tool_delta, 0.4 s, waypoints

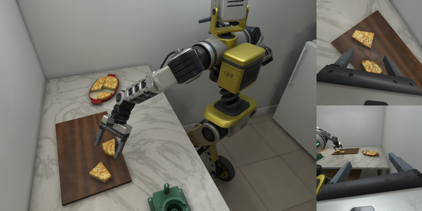R 277 472 1296, -93 7 -37, -37 -17 91, 110. L -196 679 561, -38 81 -44, -84 -11 53, 87. Base. Camera 760, 0 64 77, 100 0 0

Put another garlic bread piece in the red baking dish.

R500500500 L542460528497499505500
